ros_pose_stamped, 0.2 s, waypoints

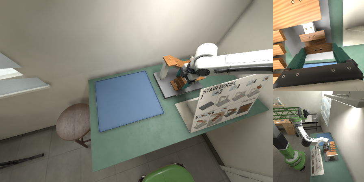R 764 -209 114, 11 0 -99, -99 4 -11, 83. Base. Head -17 60. Camera 506 175 612, 48 -15 -87, -29 -96 0
pose: {position: {x: 0.7642, y: -0.2092, z: 0.1139}, orientation: {x: -0.693, y: 0.719, z: -0.039, w: 0.038}}
gripper: {position: 0.0833}
base: {forward: 0.0000, left: 0.0000, turn_left: 0.000}
head: {pan: -0.299, tilt: 1.049}

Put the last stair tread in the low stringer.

pose: {position: {x: 0.7750, y: -0.2607, z: 0.1214}, orientation: {x: -0.686, y: 0.726, z: -0.035, w: 0.034}}
gripper: {position: 0.0740}
base: {forward: 0.0003, left: -0.0001, turn_left: 0.000}
